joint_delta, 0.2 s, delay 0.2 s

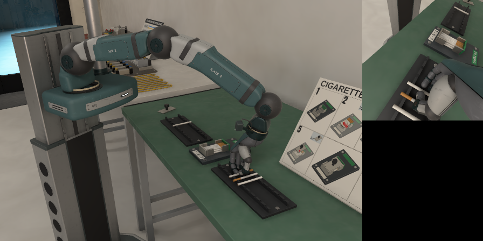R joints -16 73 51 76 -129, 626 122 15, 21 -43 -88, -82 41 -39, 4, tips 17 33 107, 18 62 108, 6 43 74. Torso joints 744. Base. Camera 1107 -672 590, -61 69 -38, 76 64 -6

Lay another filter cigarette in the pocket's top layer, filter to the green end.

R500500500500500496t500504500i501493500m500500500
